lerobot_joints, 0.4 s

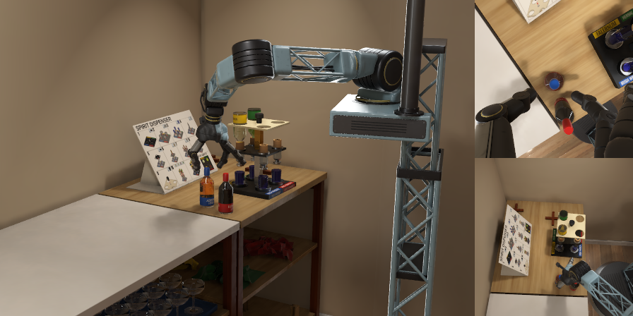R joints -55 82 -71 118 -84 -55 -105, 660 -31 169, 16 -19 -97, -76 -66 0, 66, tips 0 -45 176, 30 125 157, 0 44 178, -30 125 157. Torso joints 708. Base. Camera -183 2366 827, 28 -93 -24, -96 -29 1
{"j1.pos": -55.1, "j2.pos": 82.4, "j3.pos": -70.8, "j4.pos": 118.4, "j5.pos": -83.7, "j6.pos": -55.5, "j7.pos": -105.3, "grip.pos": 43, "thumb_x.pos": 0.0, "thumb_y.pos": -45.3, "thumb_z.pos": 175.6, "index_x.pos": 30.3, "index_y.pos": 124.8, "index_z.pos": 156.7, "middle_x.pos": 0.0, "middle_y.pos": 43.7, "middle_z.pos": 178.0, "ring_x.pos": -30.3, "ring_y.pos": 124.7, "ring_z.pos": 156.9, "t1.pos": 707.6, "forward.pos": 0.0, "left.pos": 0.0, "turn_left.pos": 0.0}

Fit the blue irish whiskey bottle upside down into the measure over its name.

{"j1.pos": -53.7, "j2.pos": 84.7, "j3.pos": -68.3, "j4.pos": 117.3, "j5.pos": -79.6, "j6.pos": -54.2, "j7.pos": -106.9, "grip.pos": 43, "thumb_x.pos": 0.0, "thumb_y.pos": -45.5, "thumb_z.pos": 175.6, "index_x.pos": 30.3, "index_y.pos": 124.7, "index_z.pos": 156.8, "middle_x.pos": 0.0, "middle_y.pos": 43.7, "middle_z.pos": 177.6, "ring_x.pos": -30.3, "ring_y.pos": 124.6, "ring_z.pos": 157.0, "t1.pos": 708.5, "forward.pos": 0.0, "left.pos": 0.0, "turn_left.pos": 0.0}
